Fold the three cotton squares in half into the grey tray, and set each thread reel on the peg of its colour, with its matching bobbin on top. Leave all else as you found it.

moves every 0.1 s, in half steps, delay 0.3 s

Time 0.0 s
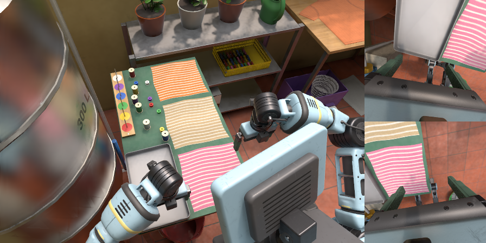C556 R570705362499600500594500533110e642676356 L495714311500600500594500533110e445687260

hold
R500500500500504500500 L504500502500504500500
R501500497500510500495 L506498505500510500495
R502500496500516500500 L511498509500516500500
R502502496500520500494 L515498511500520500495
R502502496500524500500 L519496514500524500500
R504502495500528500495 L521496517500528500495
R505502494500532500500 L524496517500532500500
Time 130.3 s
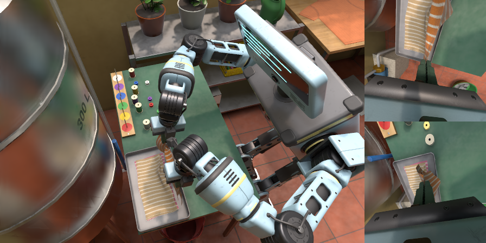C556 R488705365484599495595517527002e517664439 L501705320484599495595517527002e569670279

R450504483498500511500 L448504485498500511500
R448508485498500511500 L448508485496500512500
R449510486496500512500 L448510487496500512500e487498516
R452512487496500512500 L450512488498500511500e489500515
R456514489496500512500 L456512489498500511500
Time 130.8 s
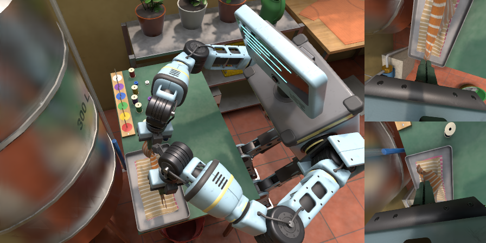C556 R475706360476597494593525527002e519666432 L488706315476597493593525527002e565672283

R463518489497498509500 L467518491497500509500
R469518490497498509500 L474518494497500509500
R477522491497500507500 L479522495498500508500
R481522494499500506500 L482522495500500507500
R485520496499500506500 L488520496499500506500
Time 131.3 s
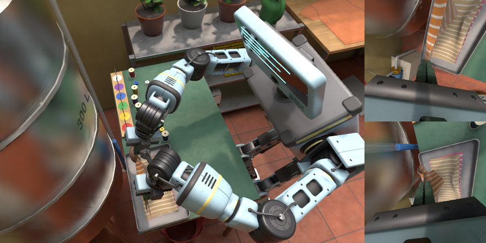C556 R463710357467594490590534526002e519670427 L476710312467594490590534526002e562673286

R489516498498500504500 L491518497
R494510499
hold
R500500500
L500500500
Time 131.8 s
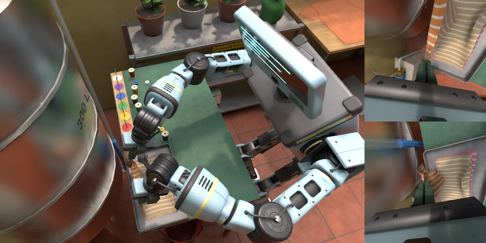C556 R459716355463592489589539526002e519673426 L472715311463592489589538525002e562676286

hold
hold
hold
R503502501501500502500 L503504501499500503500
R506506501 L507508503
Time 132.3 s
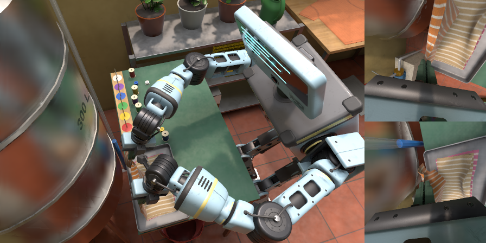C556 R458716355463592489588539526002e519673426 L472715311463592489589538525002e562676286

R509510503499500503500e494496516 L508510502499498503500
R511514505e495494521 L509512503
R512516504498500504500 L513516505499500503500
R515516504 L515520504498500504500
R516514506499500503500 L515516504499500506500
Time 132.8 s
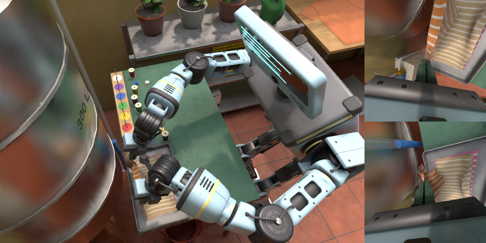C556 R460717356461591489588540526002e518673429 L474717311461591489588540526002e563677284

R516516506498500504500 L518516505499500506500
R518518505498500504500 L518516505
R519516506499500503500 L519518506499500503500
R521514505501500504500 L521516505498500504500
R521514505499500506500 L521516505499500506500
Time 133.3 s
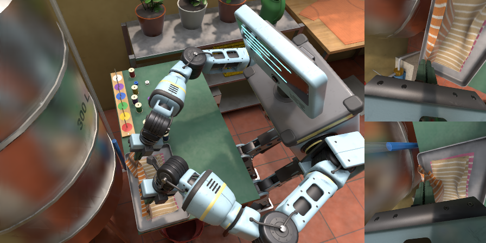C556 R464722357458590488586544525002e516673435 L478721312457590488586544525002e567680279

R521512505498500504500 L522514507
R522512507498500504500 L522514507499500503500
R522514507 L521514505498500504500
R522514507499500503500 L522514504499500506500
R521514505501500504500 L522514504499500506500
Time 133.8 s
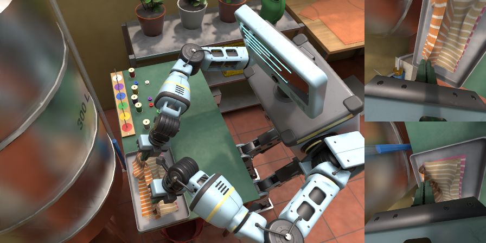C556 R470726359454588487584548524002e515673440 L484726314454588487584548525002e570682275

R521512505499500506500 L522516507
R521512505498500504500 L519514506498500504500
R519514506498500504500 L519514506498500504500
R519516506 L521516505499500503500
R521514505499500503500 L519518504499500503500e512504489
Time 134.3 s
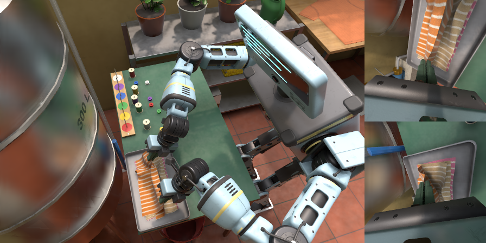C556 R476729360450586486582551524002e514673443 L490730316451586486582551524002e573684272

R521514505499500503500 L518518505499500503500e510504490
R518516505499500503500 L519516506499500503500e507504495
R516516506499500503500 L518518505499500503500
R515514504499500503500 L517516503498500504500
R515516504 L515518504499500503500
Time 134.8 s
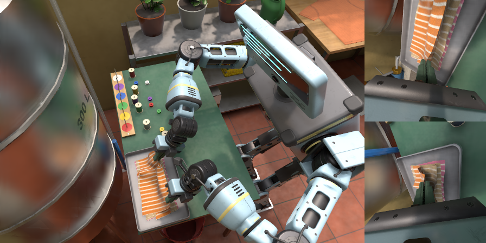C556 R481733362448584485581554523002e514674445 L495734317448584485581554523002e576686270

R512510504499500503500 L512512504499500503500
R509508503 L509510503
R507506503 L507508503
hold
L502500499
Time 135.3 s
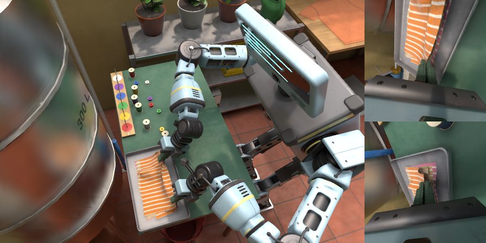C556 R485737363446583485579556523002e513675446 L499738319446582484579557523002e578688269

R502500499
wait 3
L502502499
L504504499500500500510
L504504499500500500506
hold
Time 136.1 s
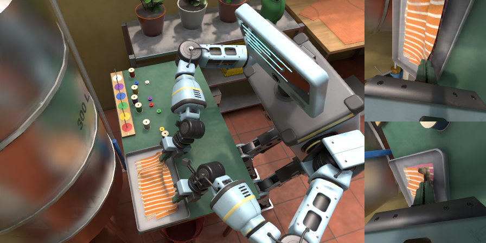C556 R486738363446583485579556523002e513675446 L500739319446582484579557523002e578688268

L501500502
L501500502500500500506
hold
hold
hold
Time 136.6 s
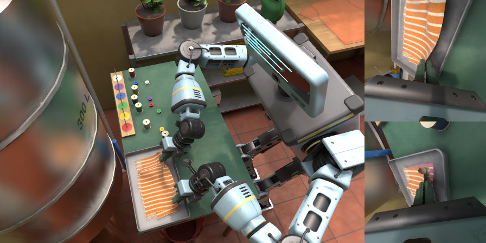C556 R486738363446583485579556523002e513675446 L501740319446582484579557523005e578688268

L500498500500500500506
hold
L503498501
L506496501
L508494502
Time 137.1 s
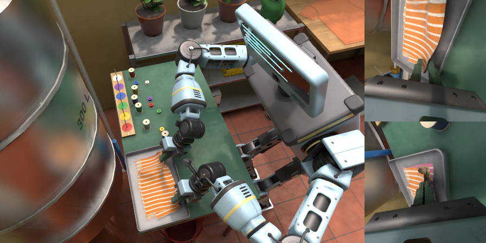C556 R486738363446583485579556523002e513675446 L501739319446582484579557523017e578688268

L509492503
L509490503500500500503
L513484505501500494500
L518476505502500489500
L518472505504500488500
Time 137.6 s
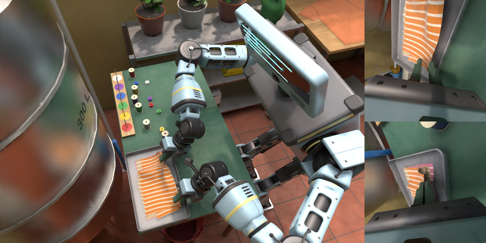C556 R486737363446583485579556523002e513675446 L503738319446582484579557523018e579688268

L514474503504500488495
L493480500504500485500
L473488496505500482494
L464492493505500482500e474484523
L461494493504500485497
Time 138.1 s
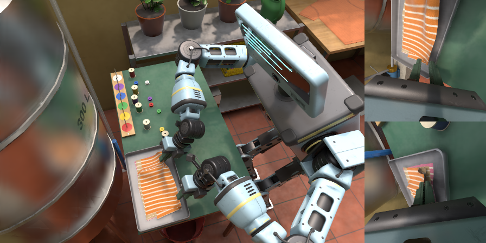C556 R486737363446583485579556523002e513675446 L506731320454588487584548525015e578684268

L461492493504500485500
L464494493506500484500
L464504493504500485500
L467516494504500488495
L467520494502500489500
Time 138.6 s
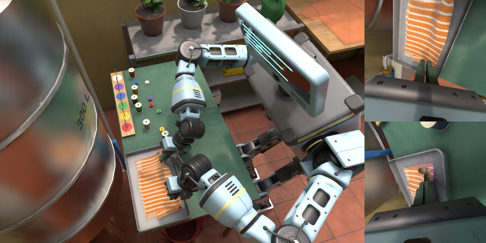C556 R486738363446583485579556523002e513675446 L496729319469595491591532527005e571681275

L466518492502500489500
L465518495504500488500
L468518495504500488500
L481512496
hold
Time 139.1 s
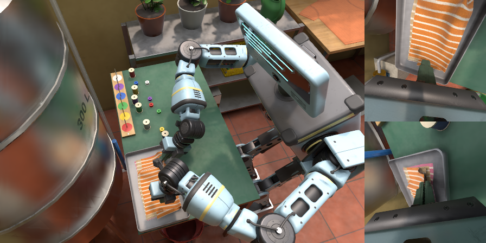C556 R486737363446583485579556523002e513675446 L487733316481598494594520527000e563684283

hold
hold
L498510501501500497500
L497522502502500492500
L497526502503500491500
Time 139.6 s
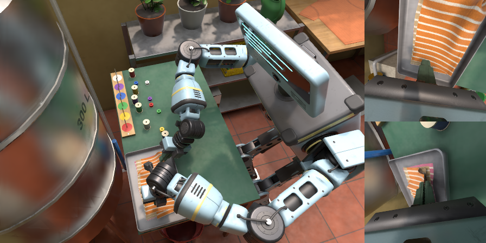C556 R486737363446583485579556523002e513675446 L484735316485599496595515528000e561684286

L498526501503500491500
L498524501503500491500
L498524501502500492500
L498514501501500494500
hold
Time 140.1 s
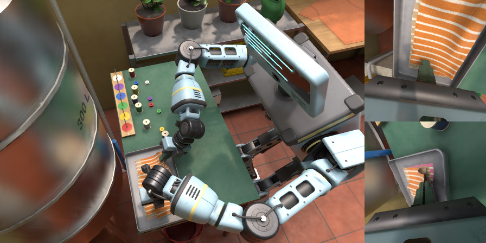C556 R486738363446583485579556523002e513675446 L483741316493600498596507528000e558688290

L500500500
hold
hold
hold
L500502500
hold
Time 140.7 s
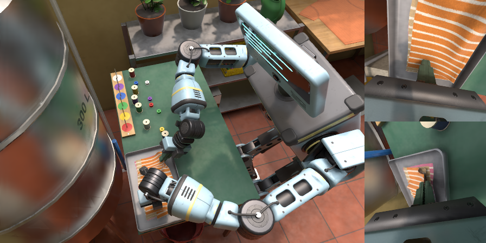C556 R486738363446583485579556523002e513675446 L483744316496600499596504528000e557689292

hold
L505502497
L509502496
L511502495
L511502498
L512504497
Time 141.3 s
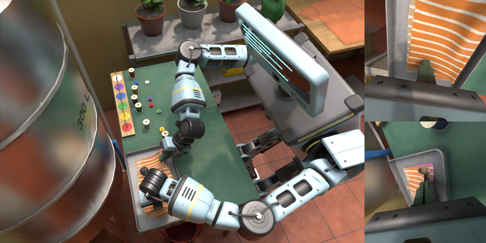C556 R486738363446583485579556523002e513675446 L484744316496600499596504528000e558689291

L512504497
L511502495
L511502495
L511502495
L511504498
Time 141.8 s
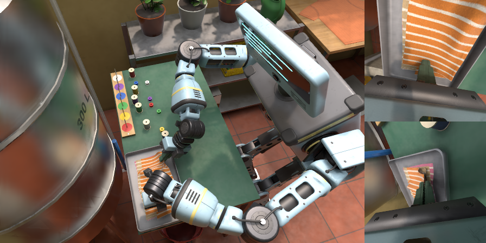C556 R486738363446583485579556523002e513675446 L487745315496600499596504528000e560690287

L511504498
L511504495
hold
hold
hold
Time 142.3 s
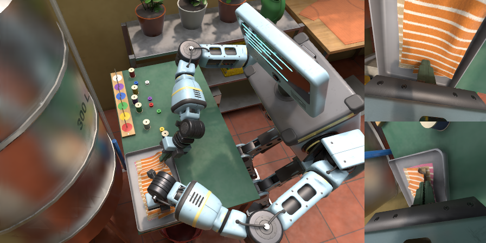C556 R486737363446583485579556523002e513675446 L490746314496600499596504528000e562690284

L500500500
R497496499 L500494500
R494492499501500497500 L500486500500500500510
R492488498499500496500 L501482502500500500507
R492488498499500496500 L501480502
R492490498501500494500 L500480500
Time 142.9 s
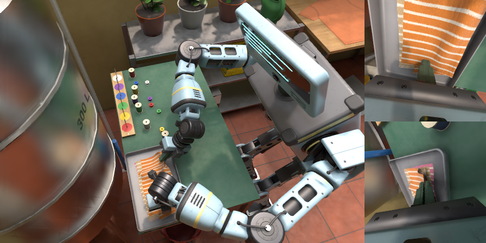C556 R485737363447583485580556523002e513675446 L490744314496600499596504528003e562690284

R492490498 L500480500500500500508
R492486498503500493500 L503482505499500503500
R491480497503500491500 L507482510498500504509
R488478496503500491500 L508480509498500504500
R489478498503500491500 L508480509499500506506
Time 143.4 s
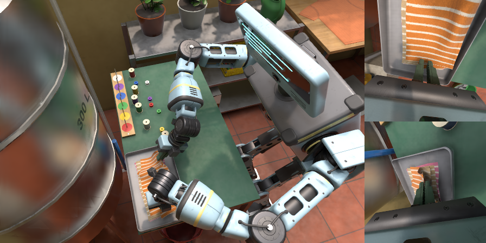C556 R483733363451586486583551524002e514674446 L490739314495600499596505528012e563687284

R488476496503500491500 L508482509
R488476496503500491500 L508482512499502503507
R489478498502500489500 L508480512498502504500
R489478498502500489500 L508480512499500506507
R488478496503500491500 L507480510499500506500
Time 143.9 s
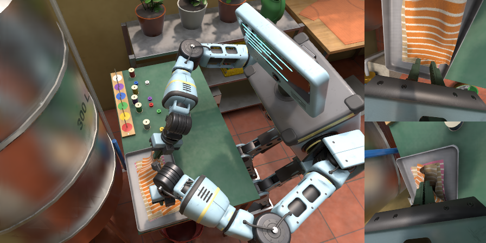C556 R480727362459591488587542525002e514672443 L493734317491600497596509527031e564685282

R489476495503500491500 L508482509498500504506
R489476498503502491500 L510482510499500503500e503482498
R489480498503500491500 L507482510501500504500e503482498
R493488497 L505488507e502492499
R499498498501500497500 Le498502501
